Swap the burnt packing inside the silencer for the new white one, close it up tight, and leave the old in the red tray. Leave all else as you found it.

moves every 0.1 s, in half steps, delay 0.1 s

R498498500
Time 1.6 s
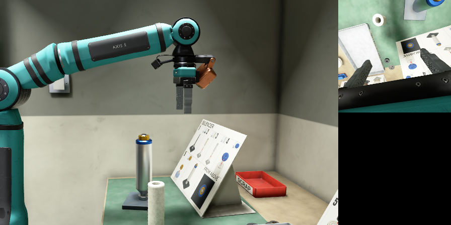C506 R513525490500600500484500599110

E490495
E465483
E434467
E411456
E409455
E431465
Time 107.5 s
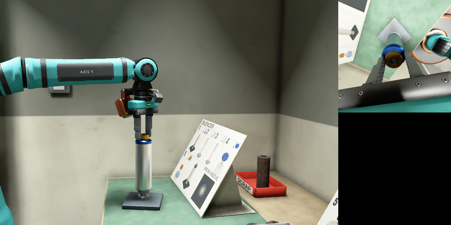C506 R479552522500600500450500413045

R497498499500438500500
R498498499500476500500
hold
R498498500500500500460
R498498500500500500460
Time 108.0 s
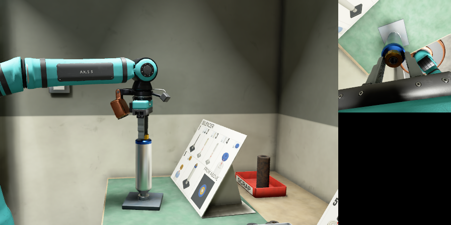C506 R479552522500600500486500401045

R500498500500500500460
R497498496500500500490
R497498496500524500490
R497498496500566500490
R499498496500606500500
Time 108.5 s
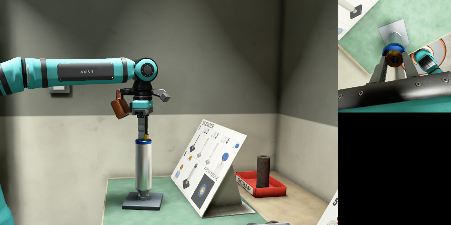C506 R479552523500600500479500402034

R499498496500624500500
R497498495500628500500
R498498494500628500500
R497498495500630500500
R499498495499630502500
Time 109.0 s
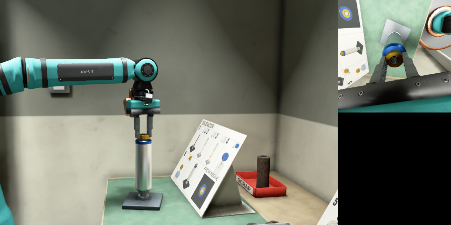C506 R479552523500600500409500458034

R498500495499630502500
R497500495500630502500
R496500494500630502500
R497500495501630502500
R496500495500630500500
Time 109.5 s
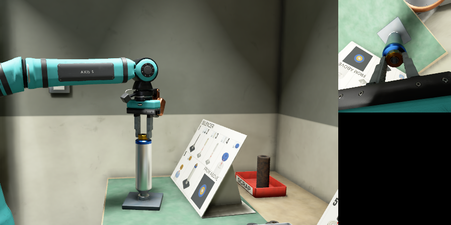C506 R479552523500600500415500553034

R496500495498628501500
R495500496499628502500
R496498495500628500500
R495498496500630500500
R495498495500630502500
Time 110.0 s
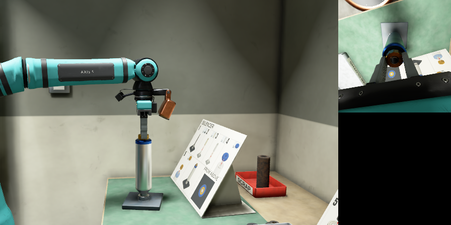C506 R479552522500600500496500600034

R496498496500630502500
R495498495501630502500
R494498496501630502500
R495498496501630502500
R494498498500628500500
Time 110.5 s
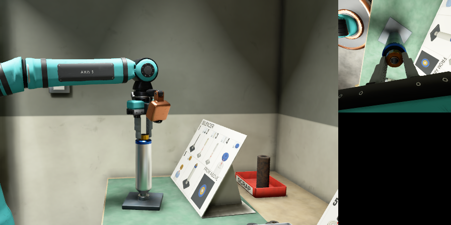C506 R479552522500600500581500558034

R495498497500628500500
R496498499500628500500
R496498497500630500500
R496498498500630500500
R497498497500630500500
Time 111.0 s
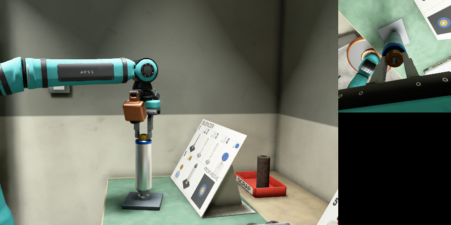C506 R479552522500600500594500465034

R496498497500606500500
R498498497500564500500
hold
hold
hold
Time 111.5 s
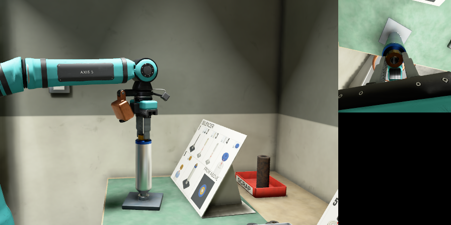C506 R479552522500600500560500420034

R498498496500500500511
hold
R498498499
hold
R497498500500494500500
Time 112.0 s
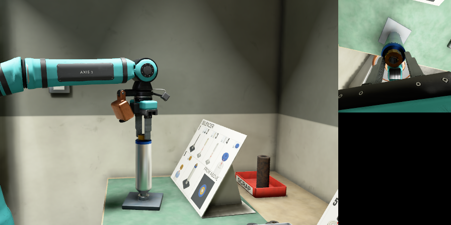C506 R479552522500600500560500420045

R498498499500458500500
R498498499500416500500
R498498499500384500500
R497498500500374500500
R497498499502372499500
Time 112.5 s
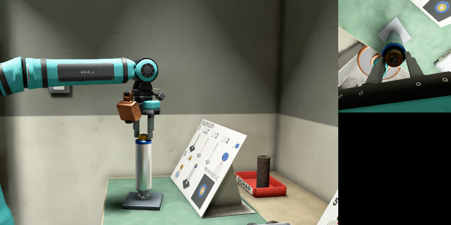C506 R479552522500600500591500459045

R498498501502372499500
R498498500500372500500
R498498500500372500500
R498498499501372498500
R498498499501372498500
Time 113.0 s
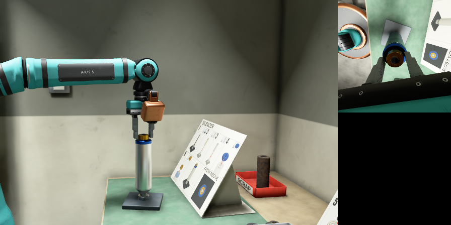C506 R479552522499600500585501553045

R497498498501372498500
R499498498500374500500
R497498499500374500500
R497498499502374499500
R498498498502372500500
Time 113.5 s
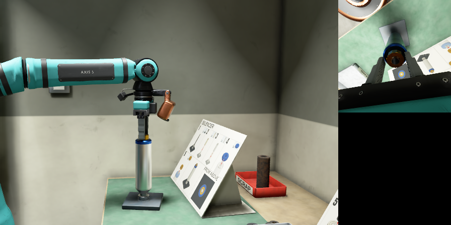C506 R479552522499600500503500600045

R498498498502372500500
R498498499501372498500
R497498501501372498500
R497498500501372498500
R499498498500372500500
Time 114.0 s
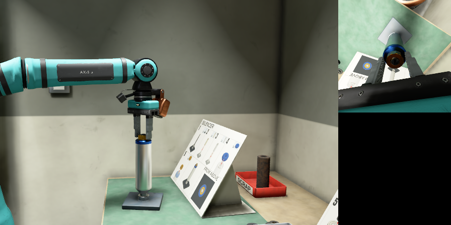C506 R479552522500600500418500558045

R499498498500374500500
R499498498500374500500
R498498500500374500500
R498498500500372500500
R498498499500372500500
